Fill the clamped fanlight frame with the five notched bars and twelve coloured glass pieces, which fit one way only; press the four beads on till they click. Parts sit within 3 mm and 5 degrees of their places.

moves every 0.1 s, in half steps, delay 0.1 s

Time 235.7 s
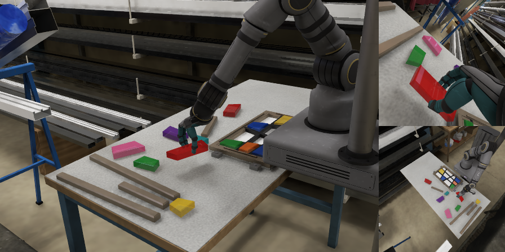C523 R495626509500600500444500583035t513514604i518561605m503562605e559517480

B504508500
B510521500
B517535500
R494500499 B522546500
B525551500
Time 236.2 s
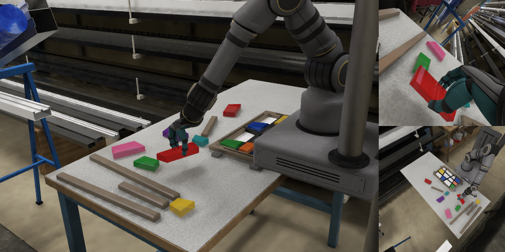C523 R483626503499600500444500583035t513514604i518561605m503562605e546517474

B524550500
B521542500
B515530500
B508516500
hold
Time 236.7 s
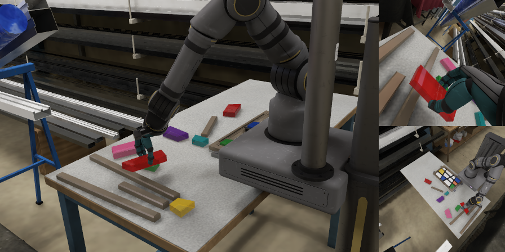C523 R464626495500600500444500583035t513514604i518561605m503562605e529517466

hold
hold
hold
hold
hold
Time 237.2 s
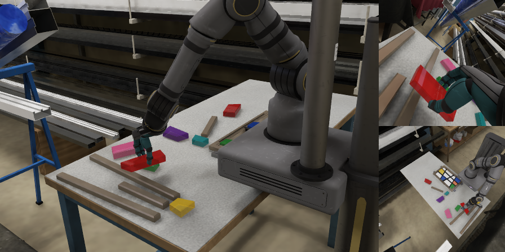C523 R464626495500600500444500583035t513514604i518561605m503562605e528517466

R505496505500506500500
R514496511500514500500t500514497
R532496524500532500500
R554498539500552500500
R575498557500574500500
R592498572500590500500
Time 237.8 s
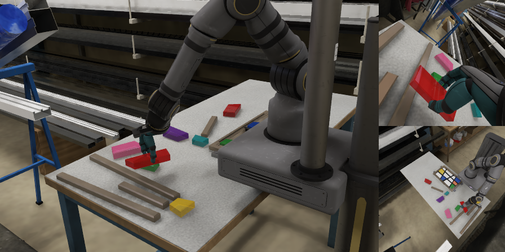C523 R468625498499600500458500591035t512514604i518561605m503562605e528516466

R604498585500598500500
R613498591500602498500
R619498592500600498500
R623498591498598498500
R628498589500594500500
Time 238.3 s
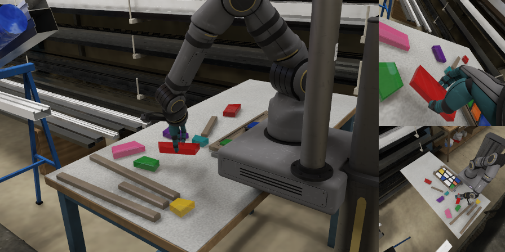C523 R492626517499600500533500594035t512514604i518561605m503562605e527514474

R632498586500592500500
R636498579500588498500
R637498573498586498500
R640498565498584498500
R641498561500584500500
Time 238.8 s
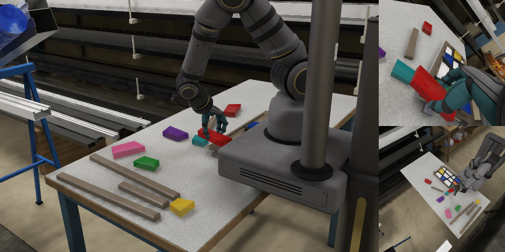C523 R518626532500600500581500558035t512514604i518561605m503562605e527514482

R645498554500584500500
R646498548500584500500
R649498542500586498500
R648498536500588498500
R647498530500588498500
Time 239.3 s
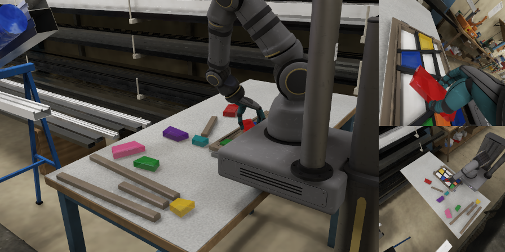C523 R552626545500600500600500492035t512514604i518561605m503562605e528516501

R640498524500586500500
R621502519500574500500
R593508514500560500500
R557512509500536498500
R529512506500520498500
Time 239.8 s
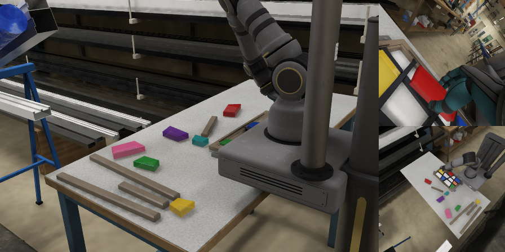C523 R577626549499600499581500442035t512514604i518561605m503562605e532520516

R510508502
hold
hold
hold
hold
hold
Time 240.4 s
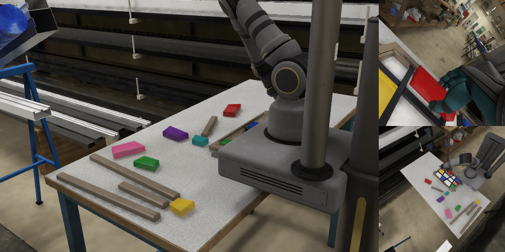C523 R581628550500600500576500435035t512514604i518561605m503562605e532523521

R498498500
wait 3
R500506498
R502516498498500500500
R502522498
R502522500
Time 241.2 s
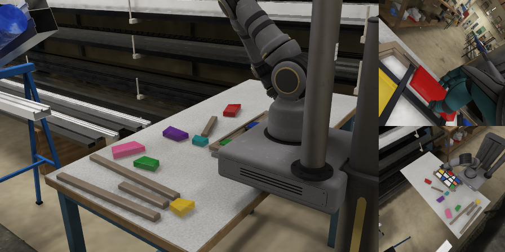C523 R581630549500600499576499435035t512514604i518561605m503562605e532524521

R500518500
R500516500
R500512500t501514498m500494498
R500510500
hold
